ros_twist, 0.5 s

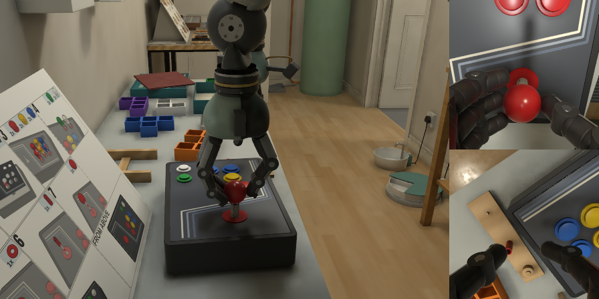R 482 63 127, 0 0 -100, -5 100 0, 30, tips 0 -25 145, 23 103 129, 0 23 147, -23 103 129. L 411 263 105, 0 0 -100, -86 -50 0, 31, tips 0 24 145, 23 -22 146, 0 -25 148, -23 -21 146. Base. Camera 169 780 404, 42 -82 -38, -89 -45 -1

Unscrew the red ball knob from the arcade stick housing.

right_twist: {linear: {x: 0.000, y: 0.000, z: 0.000}, angular: {x: 0.00, y: 0.00, z: 0.00}}
right_gripper: {position: 0.030}
right_thumb: {thumb_x: 0.000, thumb_y: 0.000, thumb_z: 0.000}
right_index: {index_x: 0.000, index_y: 0.000, index_z: 0.000}
right_middle: {middle_x: 0.000, middle_y: 0.000, middle_z: 0.000}
right_ring: {ring_x: 0.000, ring_y: 0.000, ring_z: 0.000}
left_twist: {linear: {x: 0.002, y: -0.004, z: 0.002}, angular: {x: 0.00, y: 0.00, z: 1.63}}
left_gripper: {position: 0.015}
left_thumb: {thumb_x: 0.000, thumb_y: -0.016, thumb_z: -0.006}
left_index: {index_x: 0.000, index_y: 0.005, index_z: -0.002}
left_middle: {middle_x: 0.000, middle_y: 0.018, middle_z: -0.001}
left_ring: {ring_x: 0.000, ring_y: 0.008, ring_z: -0.002}
cmd_vel: {linear: {x: 0.000, y: 0.000}, angular: {z: 0.000}}
